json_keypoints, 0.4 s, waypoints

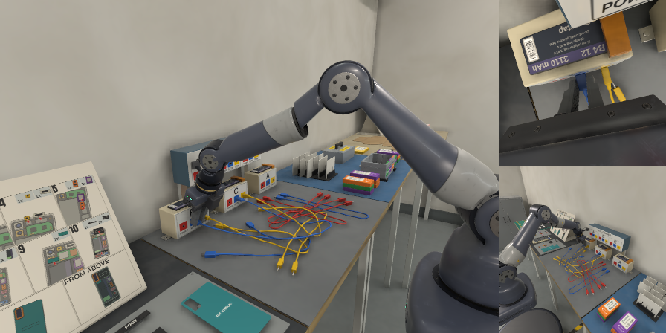R 713 171 43, 42 0 -91, 0 -100 0, 16. Base. Camera 140 654 410, 59 -76 -28, -80 -60 -4
{"arm": {"points": [662.8, 170.7, 151.6, 713.0, 188.7, 42.7, 712.9, 152.9, 42.6]}, "base": [0.0, 0.0, 0.000]}

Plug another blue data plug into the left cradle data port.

{"arm": {"points": [663.8, 170.5, 151.1, 714.9, 195.8, 42.5, 714.7, 145.0, 42.4]}, "base": [-0.2, 0.0, 0.000]}
